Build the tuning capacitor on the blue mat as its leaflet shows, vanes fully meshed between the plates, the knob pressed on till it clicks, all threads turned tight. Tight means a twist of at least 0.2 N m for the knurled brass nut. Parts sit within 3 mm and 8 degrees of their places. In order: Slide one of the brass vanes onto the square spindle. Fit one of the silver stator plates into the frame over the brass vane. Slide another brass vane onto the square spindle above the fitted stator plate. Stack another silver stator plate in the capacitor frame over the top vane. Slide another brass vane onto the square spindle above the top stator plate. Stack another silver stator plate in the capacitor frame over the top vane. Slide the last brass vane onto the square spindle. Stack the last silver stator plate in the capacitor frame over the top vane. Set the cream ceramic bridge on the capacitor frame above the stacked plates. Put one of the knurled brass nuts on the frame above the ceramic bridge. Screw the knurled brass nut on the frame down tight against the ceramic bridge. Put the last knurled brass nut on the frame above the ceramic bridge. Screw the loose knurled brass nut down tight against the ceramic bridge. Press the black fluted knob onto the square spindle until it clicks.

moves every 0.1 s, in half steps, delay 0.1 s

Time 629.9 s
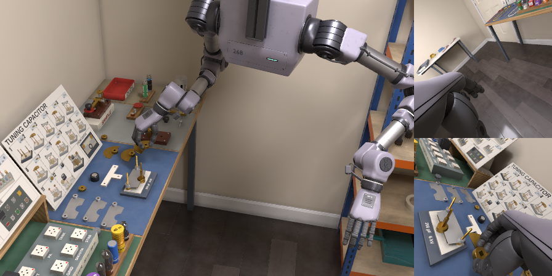C534 R451759623496600499408496461019t515530624i522564625m505563625r488543556l472540551e518708702 L620758513500600500544500590096t515512623i526395624m505394625r484394622l460398603e679674591

R493484402500494500500
R494514408
R495524429500496500500
R496520452
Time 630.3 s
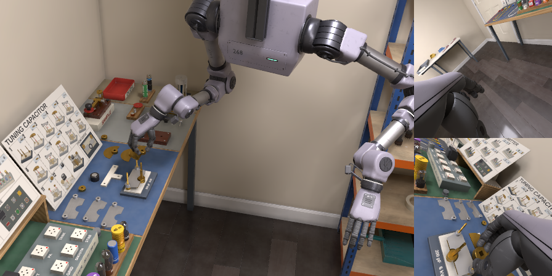C534 R450754604496600499409496458019t515530624i522564625m505563625r488543556l472540551e523720678 L620758513500600500544500590096t515512623i526395624m505394625r484394622l460398603e679674591

R498510481
R499504496
hold
hold
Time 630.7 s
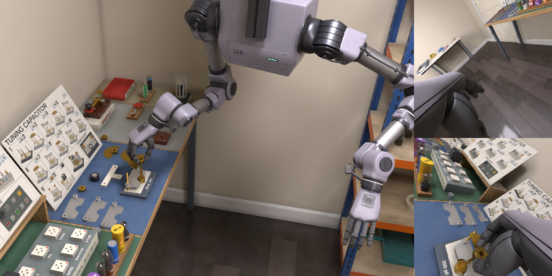C534 R449757597496600499410496457019t515530624i522564625m505563625r488543556l472540551e523721671 L620758513500600500544500590096t515512623i526395624m505394625r484394622l460398603e679674591

R500508500502500502500
R500520500503502503500
R500534500
R498542500
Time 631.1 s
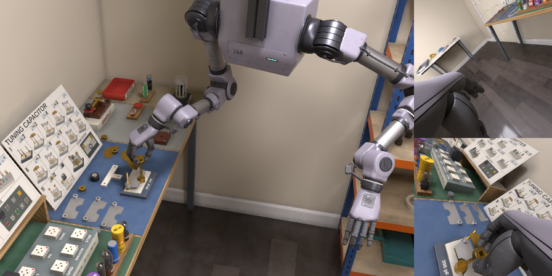C534 R449759597495600500409496458019t515530624i522564625m505563625r488543556l472540551e524721671 L620758513500600500544500590096t515512623i526395624m505394625r484394622l460398603e679674591

R500548502500500502500
R502548500t500513496l500501500
R502546500
R500544500
